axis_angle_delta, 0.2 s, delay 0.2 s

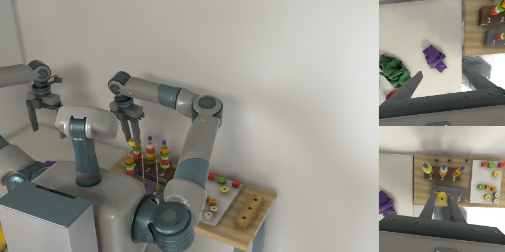R 533 158 225, 17 -3 -98, -17 -99 0, 36. L 446 495 229, 0 0 -100, 0 -100 0, 128. Base. Camera -693 -616 1090, 80 35 -49, 40 -91 1

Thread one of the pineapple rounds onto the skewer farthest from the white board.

right position: -0.3 2.3 -1.8; rotation: 0.77 -0.63 0.15 0.6; gripper: 3.3
left position: 0.0 -0.1 0.0; rotation: -0.58 0.82 -0.06 0.1
base: 0.0 0.0 0.0
